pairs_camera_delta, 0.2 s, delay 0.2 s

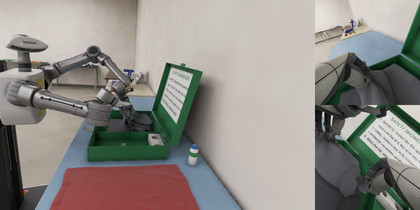R -193 90 1267, 23 92 31, 88 -33 35, 0, tips 18 48 132, 26 62 136, 4 61 136, -11 54 132. L -223 30 1474, 27 91 31, 18 27 -95, 0, tips 19 -52 131, 26 -65 136, 5 -62 135, -11 -57 132. Base. Camera 557, 8 -96 -26

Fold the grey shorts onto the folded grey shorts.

R: position x=-34 y=+19 z=-1 rotation rx=-0.2 ry=+0.0 rz=+0.2 thumb thumb_x=+5 thumb_y=+36 thumb_z=-22 index index_x=-6 index_y=-28 index_z=-13 middle middle_x=+1 middle_y=-15 middle_z=-8 ring ring_x=+0 ring_y=+0 ring_z=+0 | L: position x=-34 y=+19 z=-1 rotation rx=+0.1 ry=-0.3 rz=+0.3 thumb thumb_x=+4 thumb_y=-33 thumb_z=-21 index index_x=-5 index_y=+28 index_z=-14 middle middle_x=+0 middle_y=+13 middle_z=-6 ring ring_x=+0 ring_y=+0 ring_z=+0 | base forward=+0 left=+0 turn_left=+0.0
